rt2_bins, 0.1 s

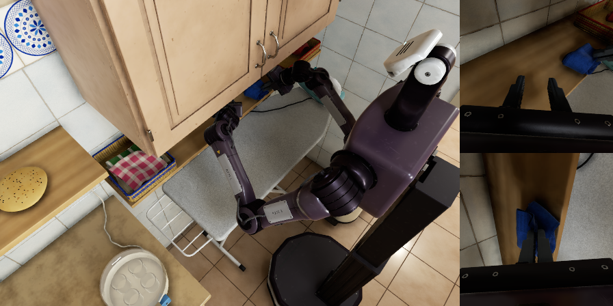R 606 -179 1175, 68 13 -72, -71 -13 -69, 3. L 631 30 1221, 60 -62 -50, -72 -70 0, 35. Base. Camera -4 674 2140, 41 -42 -81, -73 -68 -2

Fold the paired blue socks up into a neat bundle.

0 128 128 128 128 128 128 255 128 128 128 128 128 128 173 128 128 128
